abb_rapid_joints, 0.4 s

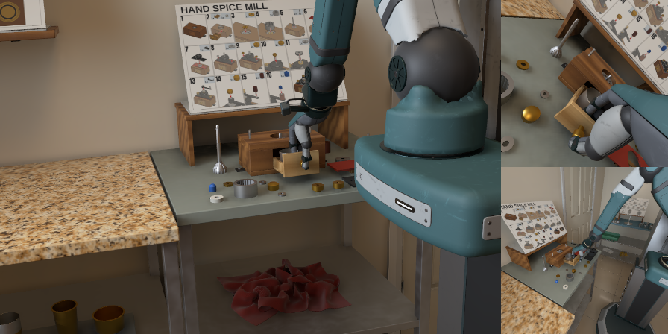R joints 90 35 120 -11 -1, 72 -515 893, -1 2 -100, 2 -100 -2, 24, tips 15 29 124, 20 67 125, 3 68 125. Torso joints 672. Base. Camera 507 747 1273, -23 -93 -28, -97 25 -5
MoveAbsJ [90.3,35.2,120.5,-11.4,-1.4], vmax, fine, tool0;
g_MoveTo 23.9;
Set_thumb [15.1,28.7,124.0];
Set_index [20.4,67.3,125.1];
Set_middle [3.4,67.8,125.2];
Set_torso [671.7];
Set_base [0.0,0.0,0.0];

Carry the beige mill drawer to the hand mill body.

MoveAbsJ [90.2,37.8,116.0,-10.9,-0.4], vmax, fine, tool0;
g_MoveTo 9.0;
Set_thumb [17.6,53.6,114.6];
Set_index [20.0,49.7,119.5];
Set_middle [3.9,58.4,121.9];
